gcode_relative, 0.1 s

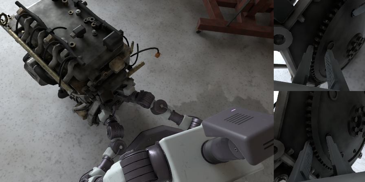R 519 149 298, 62 51 -60, -65 -10 -76, 31. L 464 249 281, 85 8 -53, -35 -66 -66, 27. Camera 76 273 1416, 34 -19 -92, -32 -94 8

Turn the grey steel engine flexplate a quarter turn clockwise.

T1 G91 G1 X-1.7 Y2.3 Z0.2 A0.0 B0.0 C0.0 S40.9
T2 G91 G1 X-2.0 Y1.9 Z-0.1 A0.0 B0.0 C0.3 S34.4
